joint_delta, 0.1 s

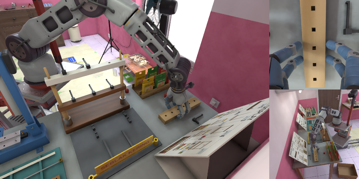R joints -3 56 77 14 40 33, 989 81 31, 13 16 -98, 77 -64 0, 50, tips 18 -33 146, 18 34 147, -18 34 147, -18 -33 146. Torso joints 415. Base. Camera 946 -460 572, -24 73 -64, 95 32 1

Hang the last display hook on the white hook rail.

R502492479499518501491t500506500i500494500m500494500r500500500 B500500500
